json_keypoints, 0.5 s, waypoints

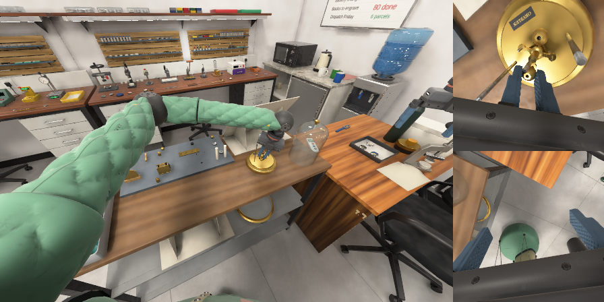R 618 -624 322, 1 0 -100, -40 -91 0, 110. L 715 -142 82, 7 23 -97, -28 -93 -24, 18. Base. Head 4 41. Camera 147 -2 602, 75 5 -66, 7 -100 -1
{"right": {"points": [617.1, -623.8, 441.9, 644.1, -564.4, 322.0, 591.5, -683.3, 321.8]}, "left": {"points": [706.4, -169.9, 198.6, 709.5, -160.0, 77.5, 720.2, -124.2, 86.9]}, "base": [0.0, 0.0, 0.000], "head": [0.068, 0.715]}

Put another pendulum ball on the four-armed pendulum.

{"right": {"points": [617.0, -623.8, 441.9, 644.0, -564.4, 322.1, 591.4, -683.3, 321.8]}, "left": {"points": [706.5, -170.1, 184.2, 710.6, -156.7, 64.0, 719.2, -127.8, 71.6]}}
